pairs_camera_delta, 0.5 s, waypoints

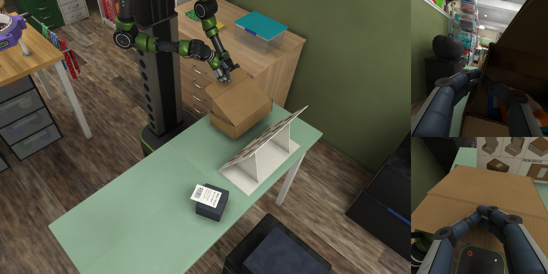R 116 -301 1545, 55 75 37, -50 65 -57, 0, tips 0 -5 145, 12 4 146, -12 3 145. L 253 -285 1649, 76 49 -43, -65 50 -57, 0, tips 0 9 145, 12 -4 145, -12 -8 147. Base. Camera 1204, 2 -64 -77

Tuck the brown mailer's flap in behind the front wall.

R: position x=+0 y=+11 z=+13 rotation rx=-2.4 ry=+2.2 rz=-5.8 thumb thumb_x=+0 thumb_y=+2 thumb_z=-1 index index_x=+0 index_y=-2 index_z=-1 middle middle_x=+0 middle_y=+0 middle_z=+0 | L: position x=+0 y=+0 z=+0 rotation rx=+0.1 ry=-0.1 rz=+0.1 thumb thumb_x=+0 thumb_y=-11 thumb_z=-5 index index_x=+0 index_y=+9 index_z=-4 middle middle_x=+0 middle_y=+11 middle_z=-5 | base forward=+0 left=+0 turn_left=+0.0
